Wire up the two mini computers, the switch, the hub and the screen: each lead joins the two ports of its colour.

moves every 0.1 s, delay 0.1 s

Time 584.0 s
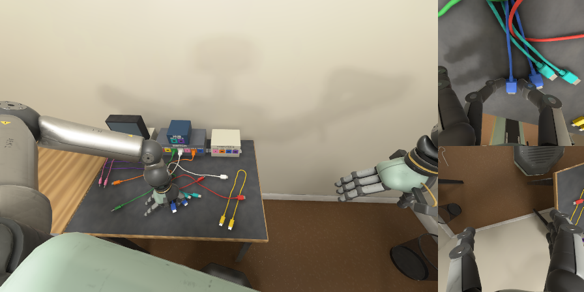C549 R604609298500600499403500525126t500425645i523574647m500574647r477574647e636517235 L453673319500600498597500524017t500519645i523398629m500484646r477398629e390561315

L515459490499481500500i500506505m500525487r500506505
L529461484498469500500t500482492i500506505m500526487r500506505
Re499499502 L542469489498462499500i500507505r500506505e532486524
L550475496498459499500i500507505r500507505e542488528
L544483501498464499500e537491523
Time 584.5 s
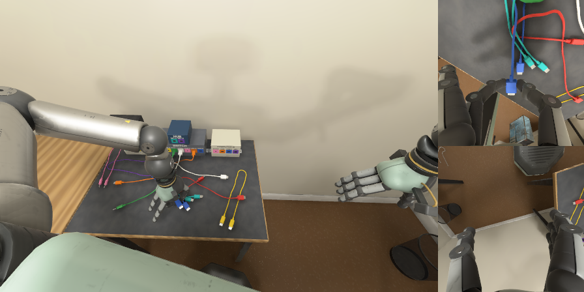C549 R605609298500600499403500525126t500425645i523574647m500574647r477574647e636517235 L464654315503600497578499562014t500517644i523407637m500486646r477406637e395553320

L533488504499471499500i500505503
L526491504500475499500r500503502
L524491505500476498500
L523493510500476498500i500503502
L521495515500477498500
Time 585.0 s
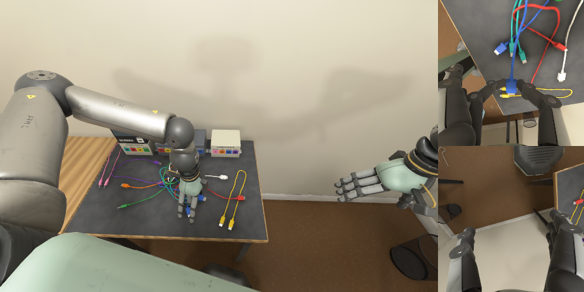C549 R604610298500600499403500525126t500425645i523574647m500574647r477574647e636517235 L483648317506600498533500594014t500517644i523414642m500486646r477412641e410551328

L519496517500477499500
L519496517500477499500
L519496517500477498500i500500499e517498504
L519496518501477498500
L518496518501477499500i500501500
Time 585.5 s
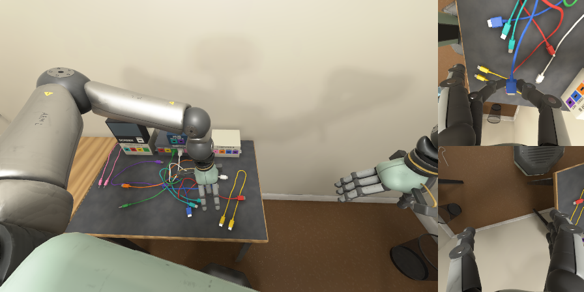C549 R604609298500600499403500525126t500425645i523574647m500574647r477574647e636516234 L494645326509600501489500599014t500517644i523416643m500486646r477413641e419549331

L518496518501476499500i500504502
L517499519501476499500
L516500521501477498500
L516500522501477498500
L515501523501476499500i500502501e522495504
